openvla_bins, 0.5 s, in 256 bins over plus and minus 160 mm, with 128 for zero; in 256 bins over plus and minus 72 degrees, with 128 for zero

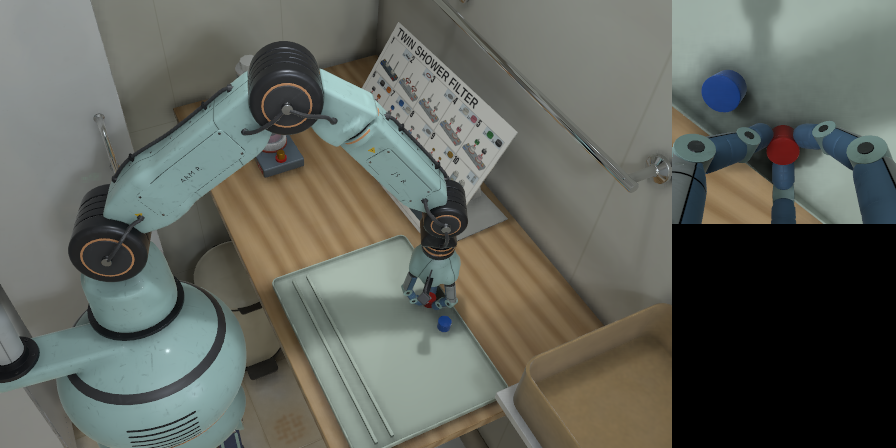R 180 142 1316, 0 67 75, -66 -56 50, 20, tips 0 -18 146, 15 9 146, -16 9 146. Base. Camera 1950, 1 -66 -75

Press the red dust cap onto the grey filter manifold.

127 123 123 128 128 128 9 128 128 128 128 128 128 128 129 128 128 128 128
